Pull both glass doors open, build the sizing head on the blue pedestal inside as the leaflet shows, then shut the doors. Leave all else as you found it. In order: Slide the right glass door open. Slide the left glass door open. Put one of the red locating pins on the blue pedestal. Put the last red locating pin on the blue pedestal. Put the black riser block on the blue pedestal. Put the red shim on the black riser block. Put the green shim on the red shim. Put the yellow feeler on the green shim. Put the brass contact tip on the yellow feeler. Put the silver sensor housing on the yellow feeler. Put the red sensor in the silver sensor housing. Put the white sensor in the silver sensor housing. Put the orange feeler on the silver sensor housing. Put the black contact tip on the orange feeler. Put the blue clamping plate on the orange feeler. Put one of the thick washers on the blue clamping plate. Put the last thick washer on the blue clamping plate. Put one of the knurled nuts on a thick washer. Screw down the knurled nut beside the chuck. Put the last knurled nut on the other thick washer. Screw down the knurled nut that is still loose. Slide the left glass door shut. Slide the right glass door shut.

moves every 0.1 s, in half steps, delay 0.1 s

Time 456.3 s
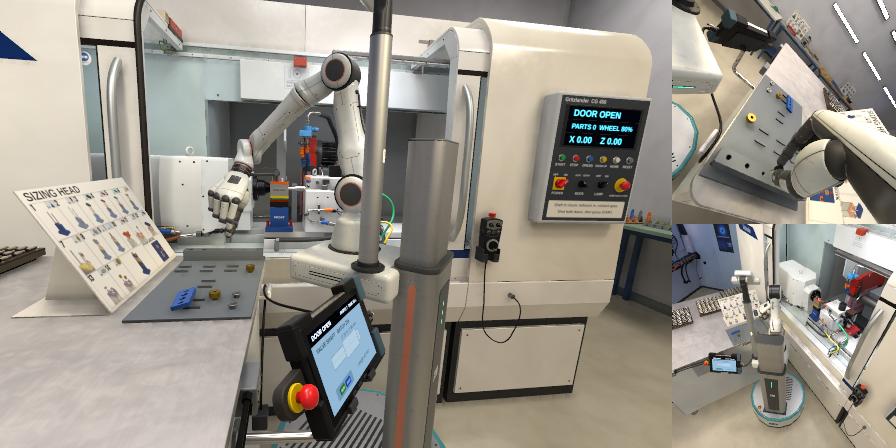C512 R417564510482598500496499400000t521553677i523581678m509564589r486561580l469560572e503442511

R508438547500514500500
R509442576499520498500
R512450601499526498500
R514456618499532498500
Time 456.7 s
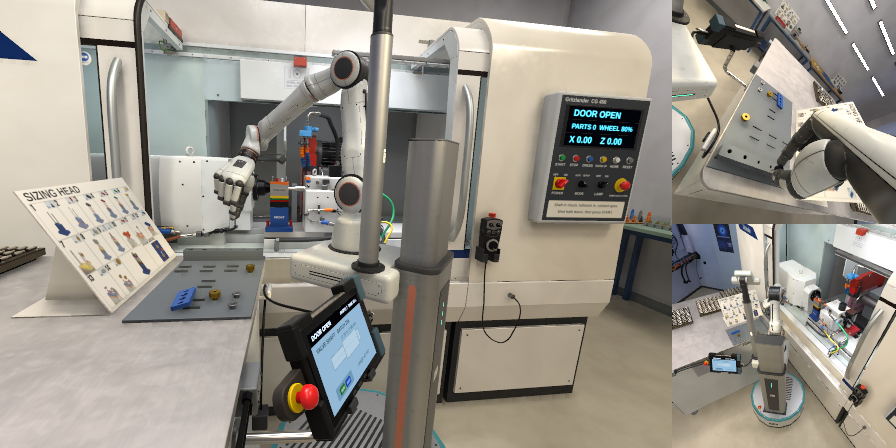C512 R418551523482598502484499401000t521553677i523581678m509564589r486561580l469560572e510441509

R515460620499532498500t502511496
R514462623501532497500
R514462623501534497500
R514462623502534499500
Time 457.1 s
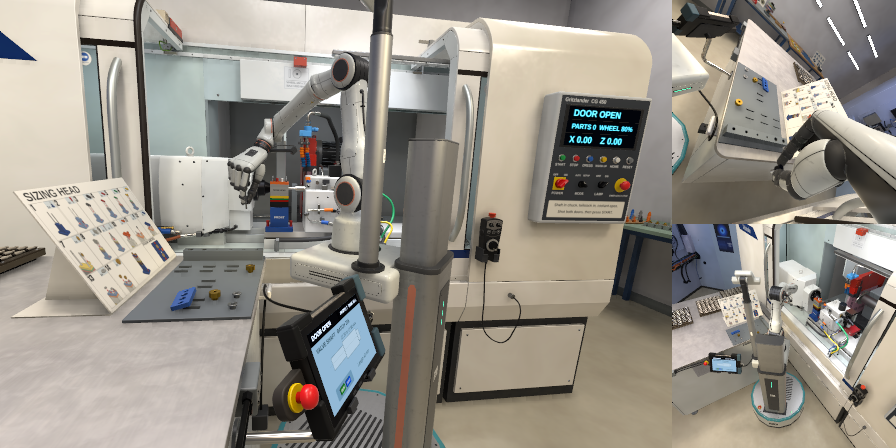C512 R421543549483598504461497408000t522553676i523581678m509564589r486561580l469560572e510441512

R516462622502532499500
R515460620502532499500
R514460623502534499500
R513462621502534499500
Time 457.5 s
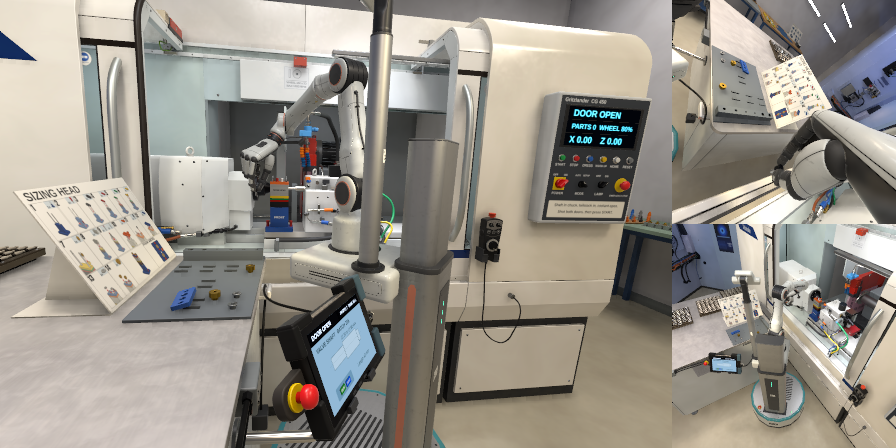C512 R424534575485599507439496421000t522553676i523581678m509564589r486561580l469560572e508442519

R514462623504534498500
R515460620504532498500
R516460622503532501500
R514460623503534501500
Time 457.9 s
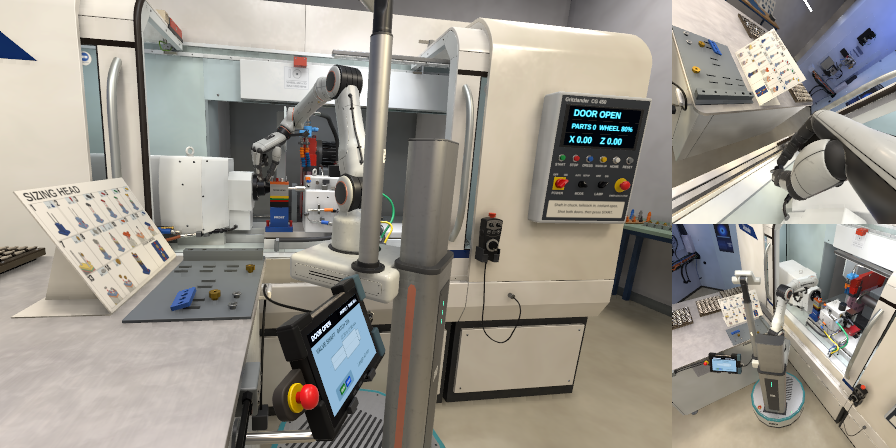C512 R427525601488599510422497438000t522553676i523581678m509564589r486561580l469560572e505445528

R514460623503534501500
R513460621503534501500
R512462619503534501500
R513460621504534503500
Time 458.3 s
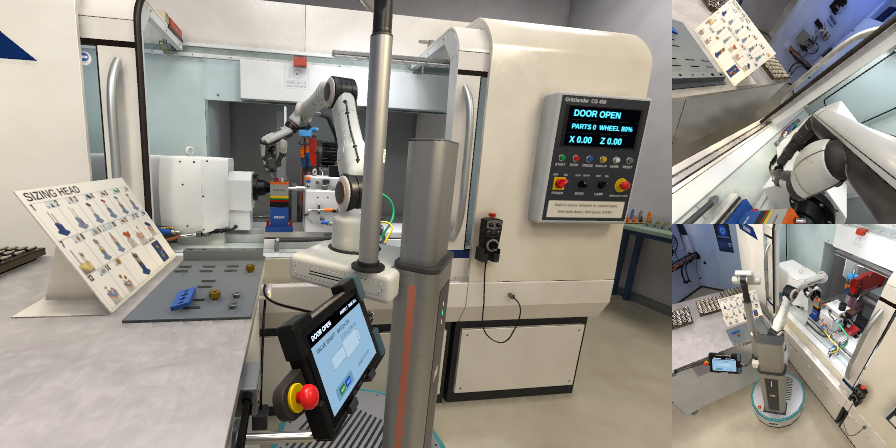C512 R429517628491599511409496459000t522553676i523581678m509564589r486561580l469560572e503450541

R513462621505532502500
R513478616505530502500
R509498607504526503500
R503522583503518501500
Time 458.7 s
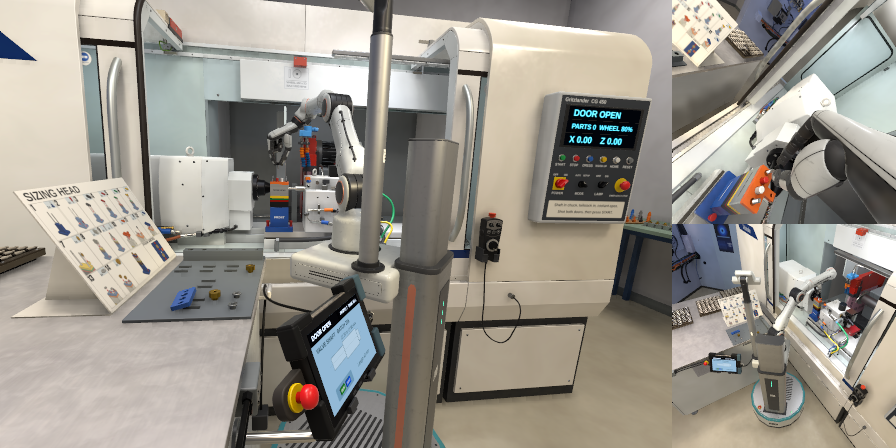C512 R432511653493599513402496481000t522553676i523581678m509564589r486561580l469560572e501460557

R500540554504508500500
R497540530
R498528514
R498512505
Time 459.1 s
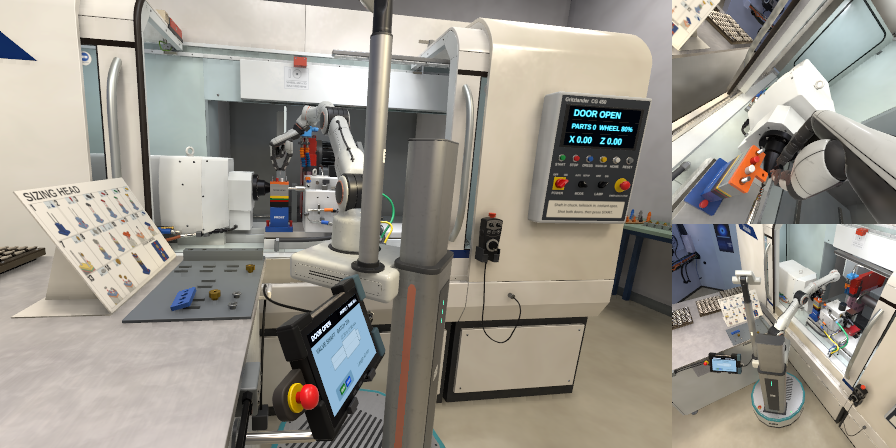C512 R432519665494599514401496486000t522553676i523581678m509564589r486561580l469560572e499470567

R500504500
Rt503510497
hold
hold
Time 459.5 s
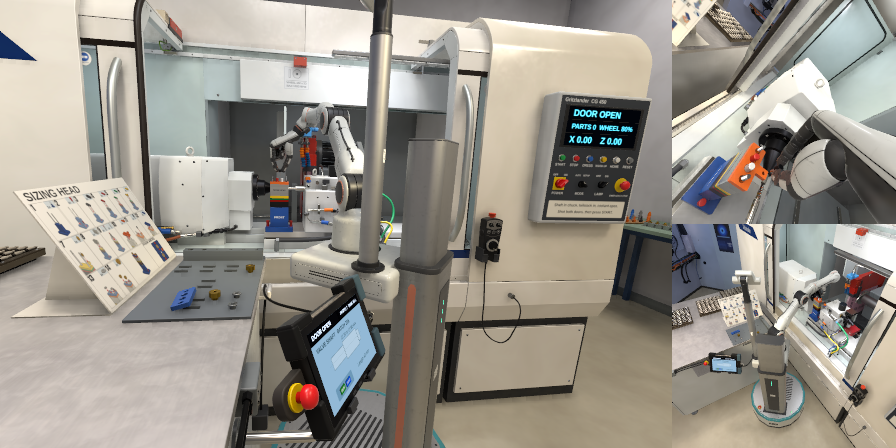C512 R432520665494599515401496486000t522553676i523581678m509564589r486561580l469560572e499470568

hold
hold
R500496496
R501496493
hold
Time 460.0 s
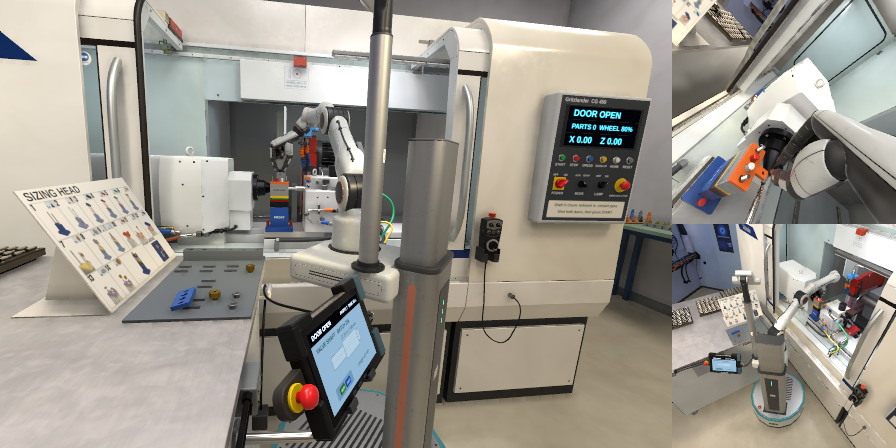C512 R432520665494599515401496486000t523552676i523581678m509564589r486561580l469560572e499470567

Rt500510497
hold
hold
hold
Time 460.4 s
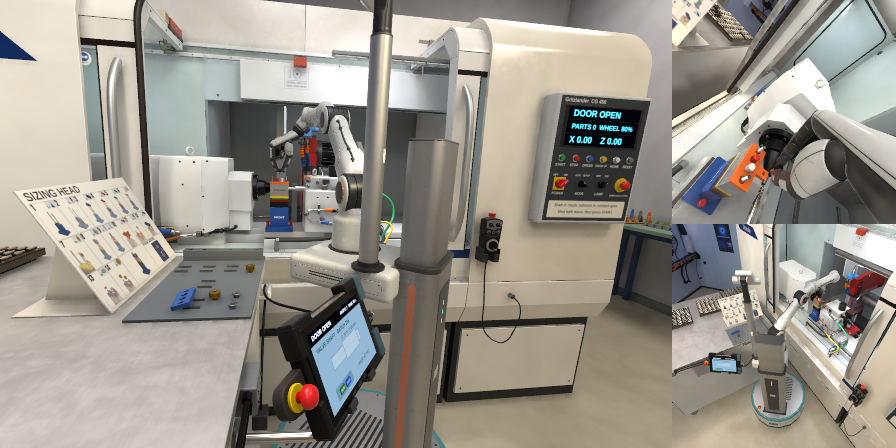C512 R432520665494599515401496486000t522552676i523581678m509564589r486561580l469560572e499469567

hold
hold
R501504497501502502500
R501512497
R501520497
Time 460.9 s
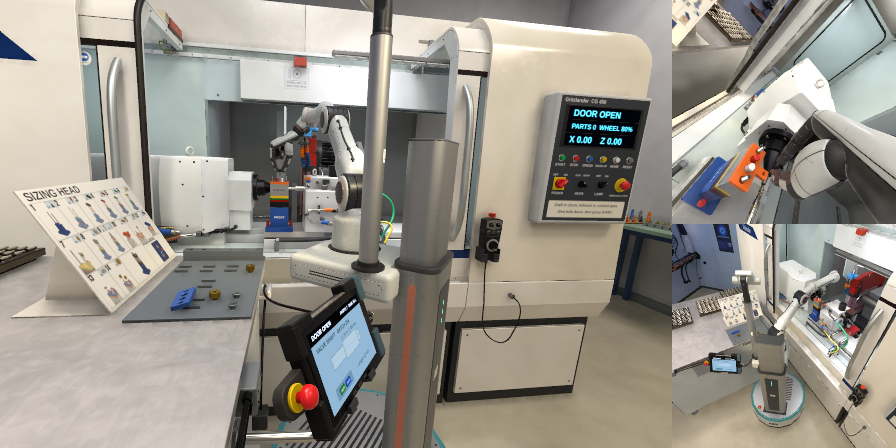C512 R432520665494599515401496487000t522552676i523581678m509564589r486561580l469560572e499469567

R499522498498500501500
R499518498
R501510497501500502500
R502502495501500502500
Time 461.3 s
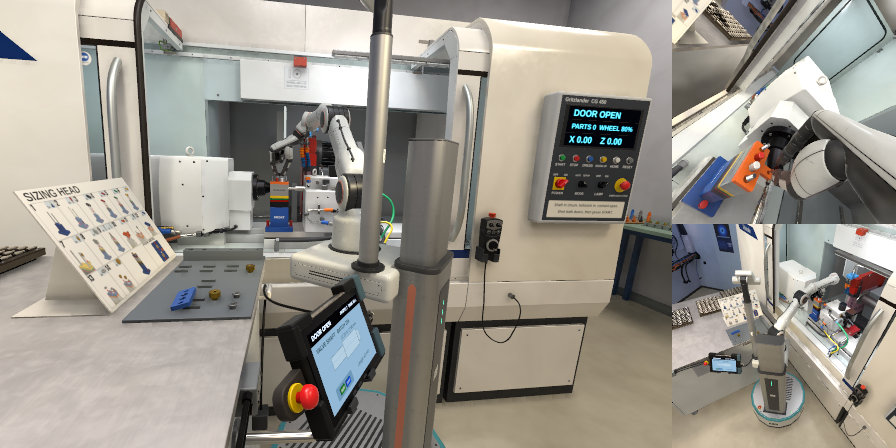C512 R431525665493599514401495487000t522552676i523581678m509564589r486561580l469560572e499469567

hold
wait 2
R501500497
R501502497
R501502497
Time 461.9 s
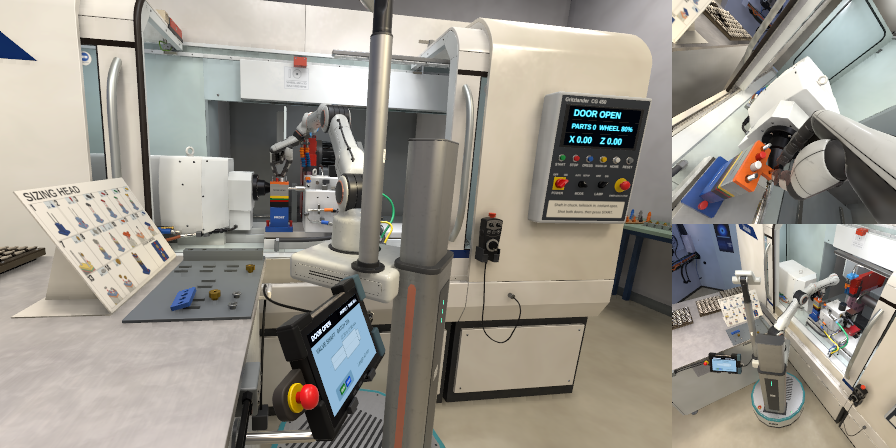C512 R431526665492599514401494487000t522552676i523581678m509564589r486561580l469560572e499468566

R501502497
R501502497
R501504497
R501504497
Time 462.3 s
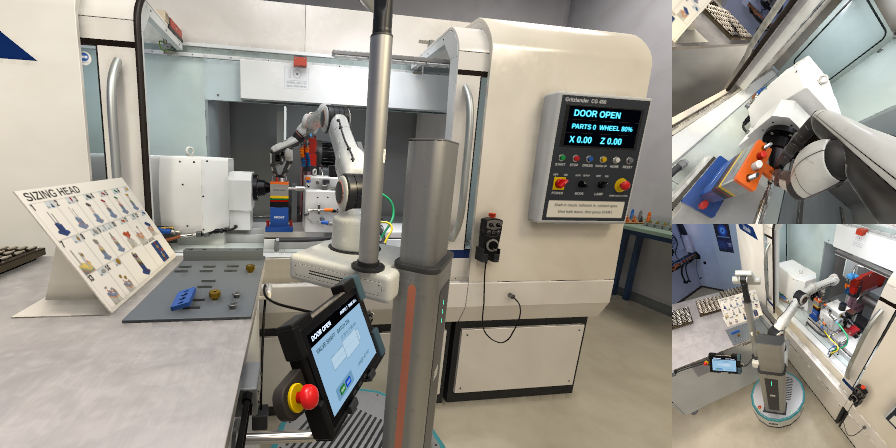C512 R431527665492599514401494487000t522552676i523581678m509564589r486561580l469560572e499469566

R503506496
R502508495
R501508497
R501496497
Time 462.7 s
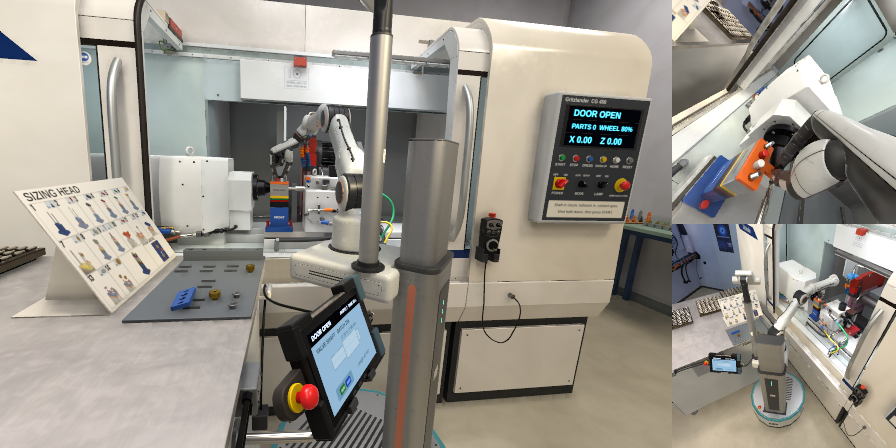C512 R432528665492599514401494487000t522553676i523581678m509564589r486561580l469560572e500468566

hold
hold
hold
hold
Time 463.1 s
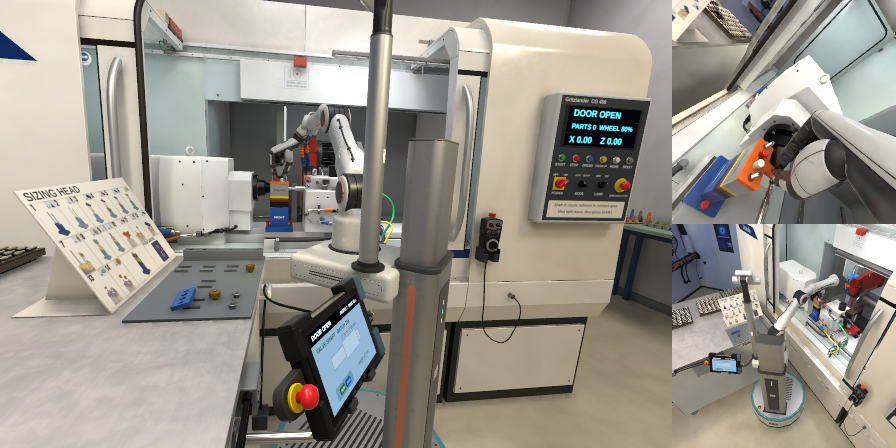C512 R431528665492599514401494487000t522553676i523581678m509564589r486561580l469560572e500468566

hold
Rt502512497i502486495
R500500500t502514496i502484494
R500504500
R500506500t502515495
R502506499
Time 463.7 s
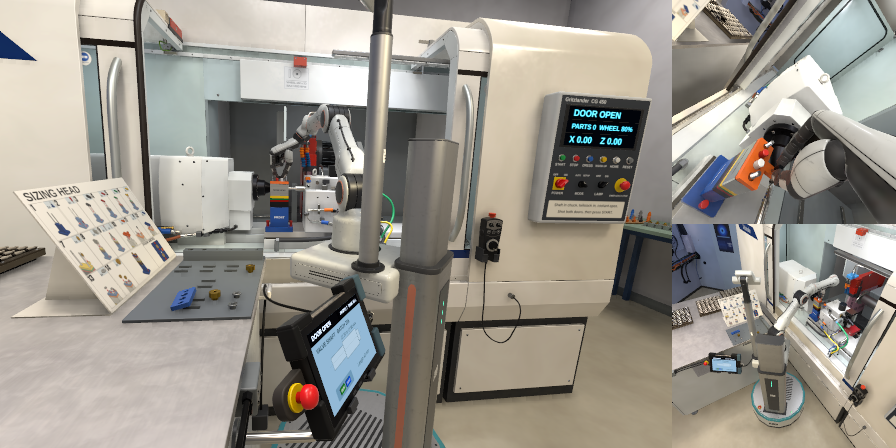C512 R431529665492599514401494487000t522552677i523580678m509564589r486561580l469560572e499469566

hold
R501506497
hold
R501502497
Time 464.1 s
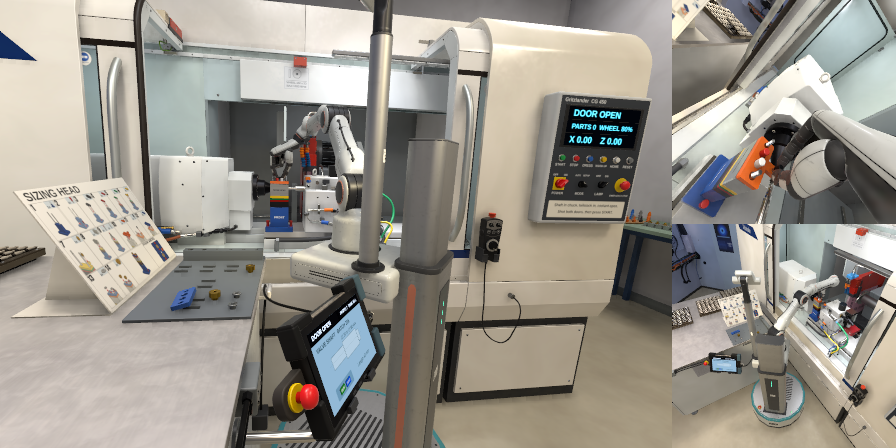C512 R431530665492599514401494487000t522552676i523581678m509564589r486561580l469560572e499469567

R501502497
R501504497
hold
R501502497
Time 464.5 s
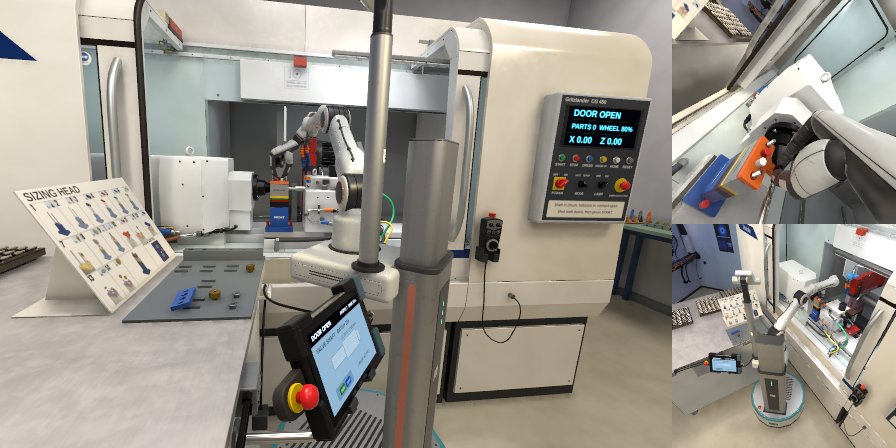C512 R431530665492599514401494487000t522552676i523581678m509564589r486561580l469560572e499469567

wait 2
R501504497t502519494i503482493
R501508497t503522493i504479492
R501510497t503522492i504478491
R501512497
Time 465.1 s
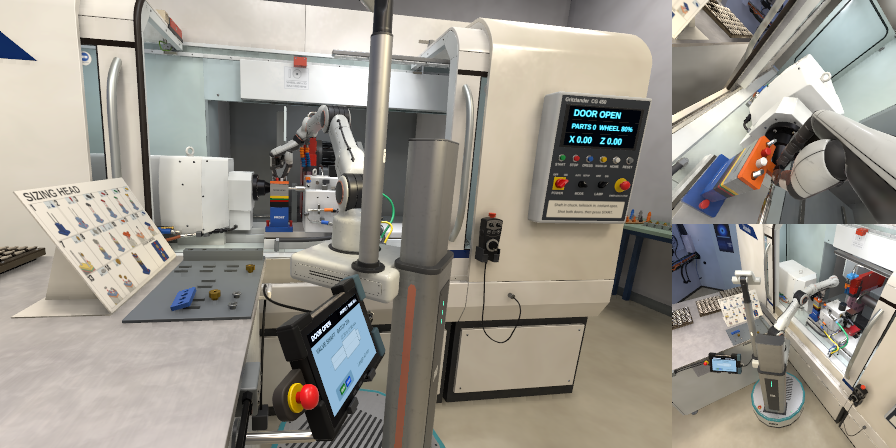C512 R431531665492599515401494487000t522553676i523580678m509564589r486561580l469560572e499469567

R501512497
R502512499
R502514499
R501516497
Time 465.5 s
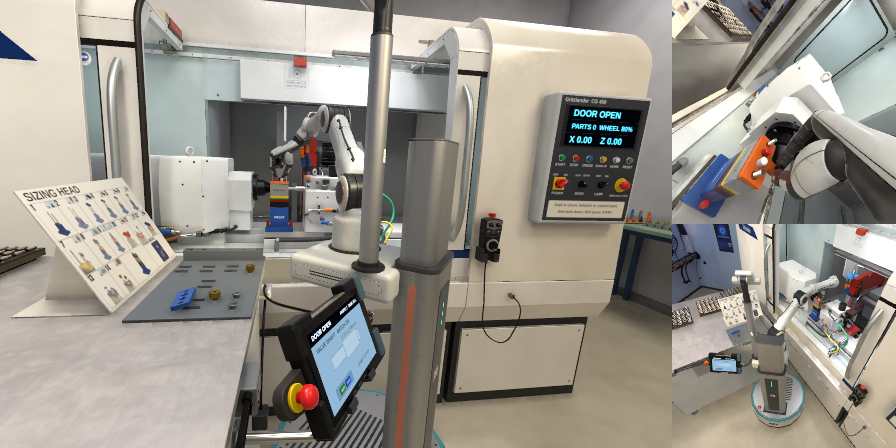C512 R431531665492599515401494487000t522553676i523580677m509564589r486561580l469560572e499469567

hold
hold
R502512499
R502512499
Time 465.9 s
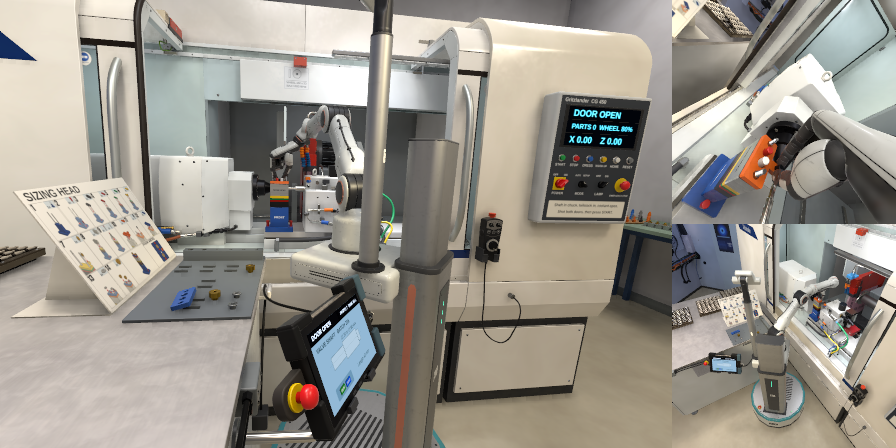C512 R431532665492599515401494487000t522553676i523580677m509564589r486561580l469560572e499469566

R502514499
R502516499
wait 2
R503508496t502515495i503484494
R502500495t501504499i501495499
R503490487t500499500i500501500
R503476479t500499500
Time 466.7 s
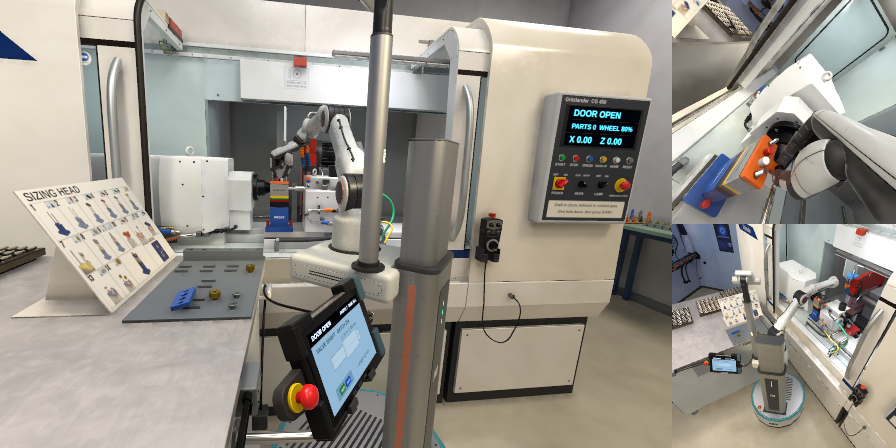C512 R431532665492599515401494487000t521552676i523581678m509564589r486561580l469560572e500468566

R505452464t500498500i499501500
R508430454t500498500i499502500
R508424449t500496500i499503500m500499506r500497504l501498504
R505430453r500496505l500498504
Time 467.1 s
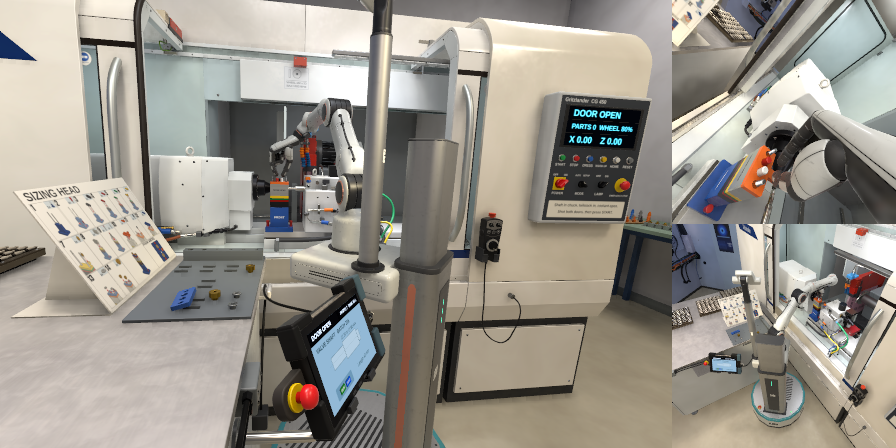C512 R432523659492599515401494487002t521550676i522583678m509564589r486561580l469560572e501462560

R504442462i500502500m500498511r500497509l501497508
R505454469i500501500m499500506r500499507l500499505
R504472480m499501506r500500506l500500504
Rm500500503l500500502
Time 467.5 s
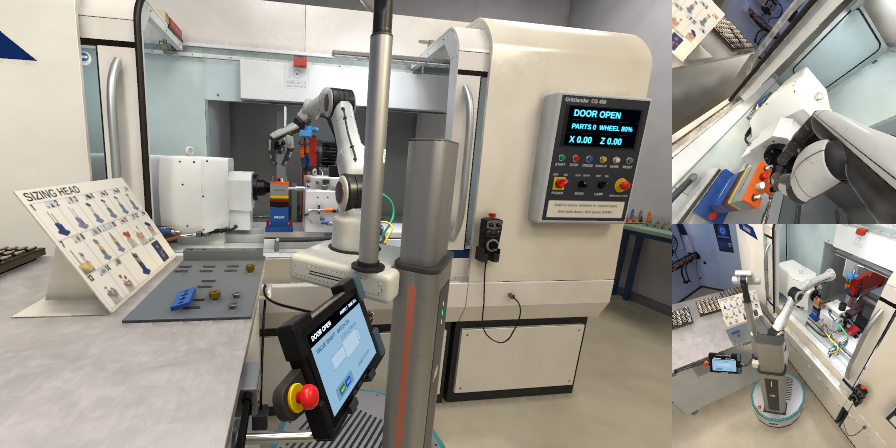C512 R433510651492599515401494487005t521547676i522586678m509562599r486557589l469556580e503456552

Rm500500503r500500503l501500502
R501500497m500500503r500500503l501500502
R501498493t500496500i499504500m500500503l501500502
R500498469500504500500t500490500i499509500l500499502
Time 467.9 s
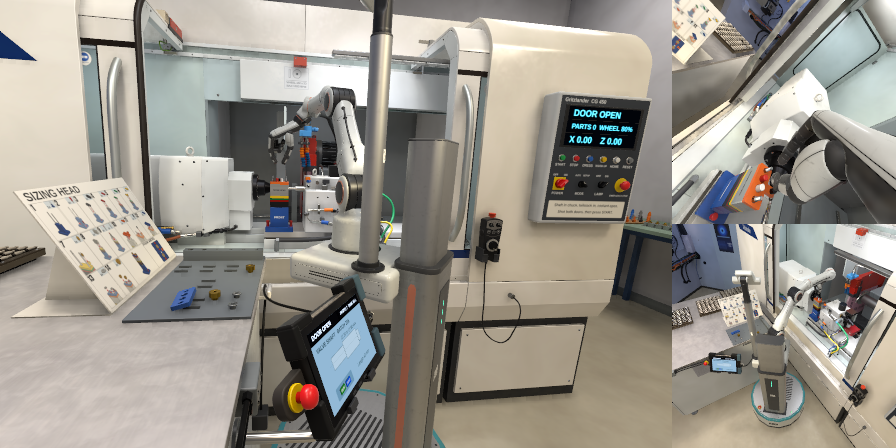C512 R433509650493599515401494487006t521547676i522586678m509562603r486557592l469556582e503456552

R502500441500508500500t500486500i499514500
R501498412500512500500t500483500i499517500
R500498393497516499500t500483500i499517500
R499500377497518499500t500483500i500517500
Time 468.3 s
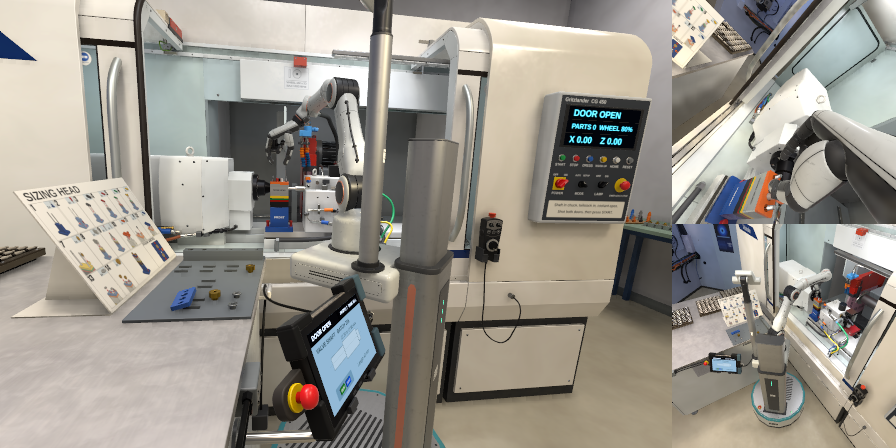C512 R433510639493599515400494493027t521533676i521600678m509562605r486557594l469555584e506449540

R501502372497518499500t500483500i500517500l501500500
R500502366497518499500t500483500i500516500
R499502367497518499500
R498504369495518498500
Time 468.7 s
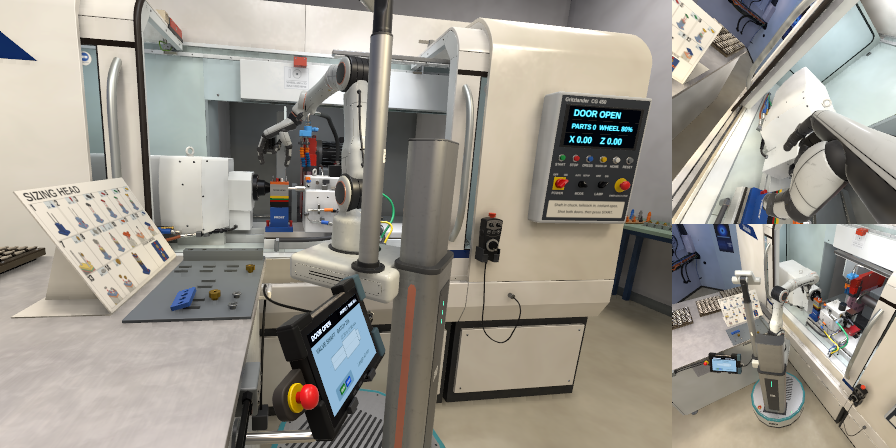C512 R433510615495599514400495506057t521513676i521620678m509562605r486557594l470556584e515441512

R497508368495520498500
R497510372496520500500
R495510373496520500500
R491512375495520498500
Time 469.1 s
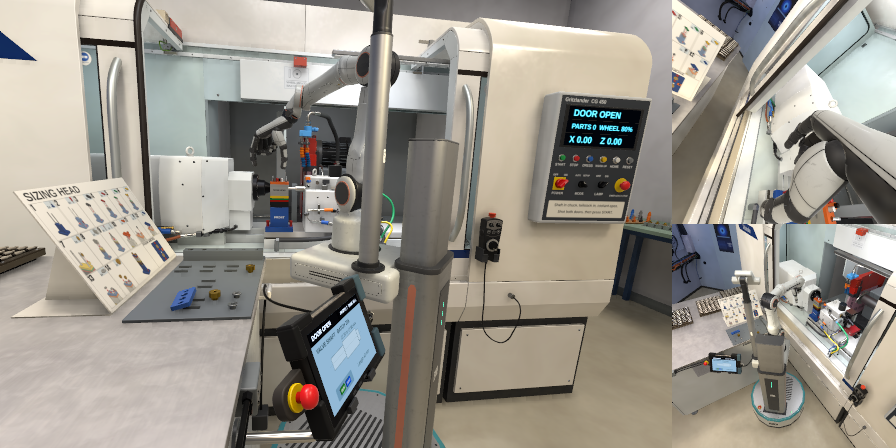C512 R433512583498599513403495523069t521505676i521627678m509562605r486557594l470556584e529442490

R490512380495518498500
R490514389494518501500
R488516394494518501500
R488518399494518501500
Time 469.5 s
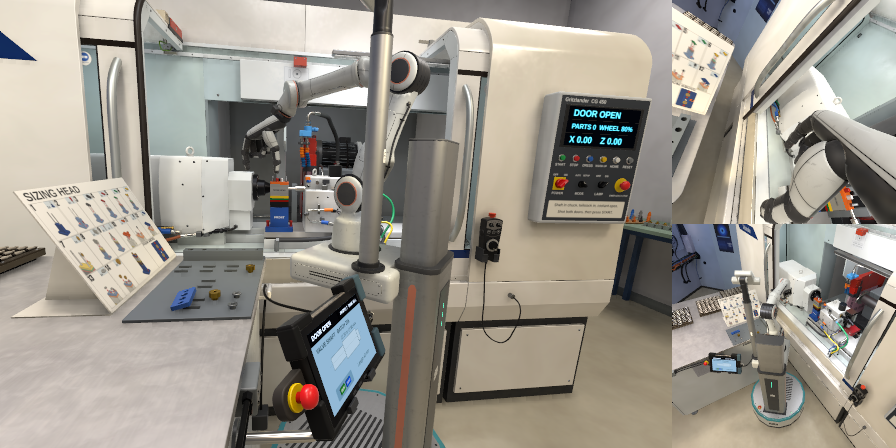C512 R431515557501599512407496537069t521505676i521627678m509562605r486557594l470556584e548448483

R486520404494518501500
R483522408496520500500
R481526409496520500500
R479528408494520501500
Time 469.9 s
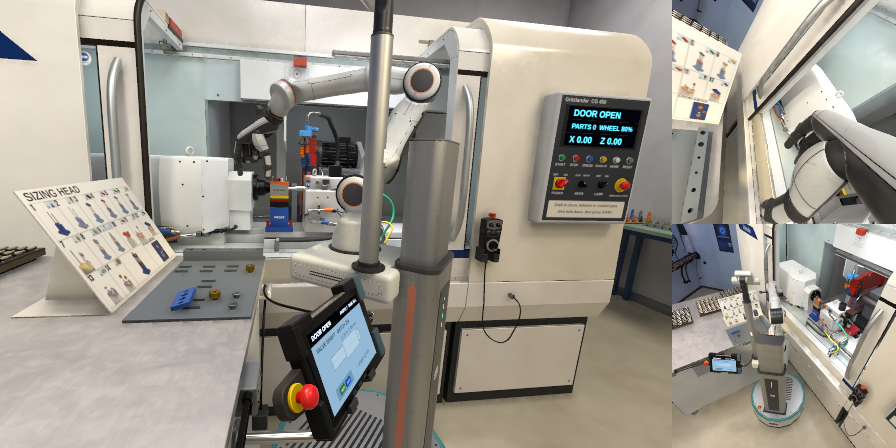C512 R428520536502600510414496551069t521505676i521627678m509562605r486557594l470556584e560451495

R477532404493520499500
R475536401495522498500
R476540394495524498500
R476544389493524499500
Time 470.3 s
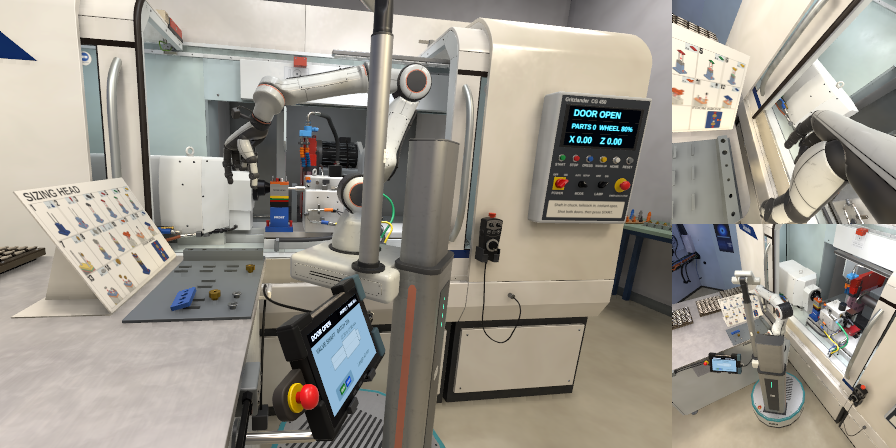C512 R424526515502600508423497564069t521505676i521627678m509562605r486557594l470556584e552447510

R478548384493526499500
R481550385493526499500
R482552382493526499500
R483556381493528499500
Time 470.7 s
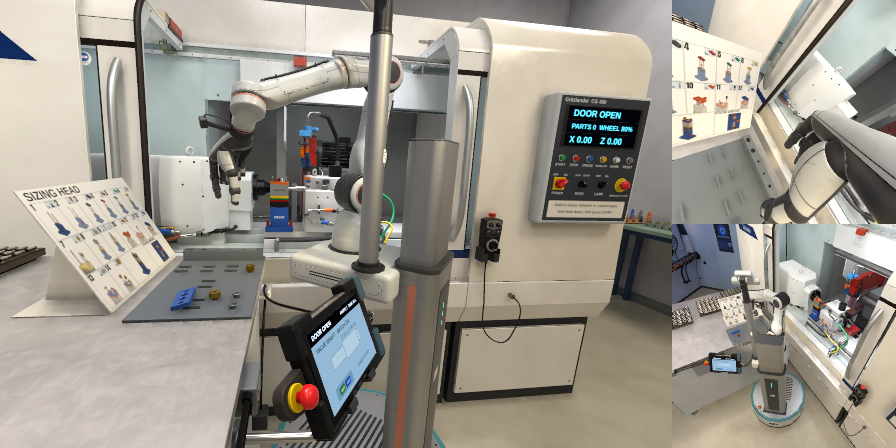C512 R420534493502600506435497576069t521505676i521627678m509562605r486557594l470556584e530441510

R485556385493528499500
R487556384492528502500
R490556385492526502500
R491558388493524499500
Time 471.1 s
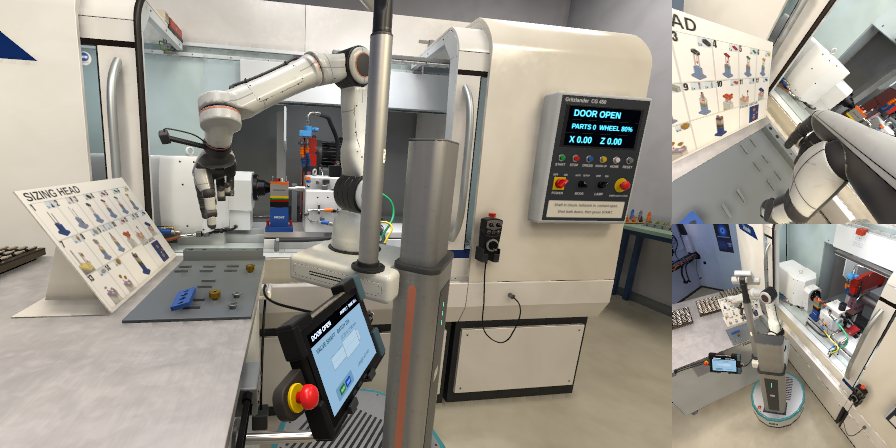C512 R416547464500600503455498589069t521505676i521627678m509562605r486557594l470556584e508441495

R491560393493524499500
R493566405494520501500
R498572416494514501500
R501566439495508498500
